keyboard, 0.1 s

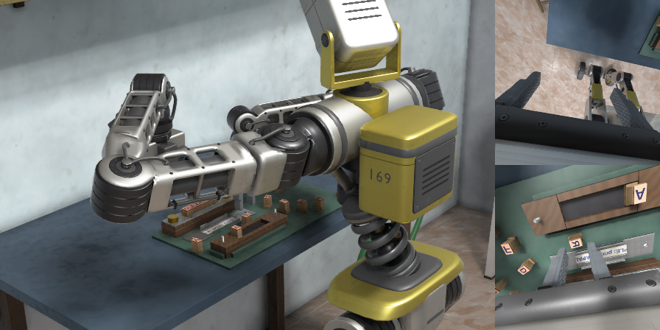R -32 822 1830, 0 100 0, -68 0 -73, 32. L -186 623 1419, 0 100 0, 68 0 74, 110. Base. Camera 895, -1 37 93, 100 3 0

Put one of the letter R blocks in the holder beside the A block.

-
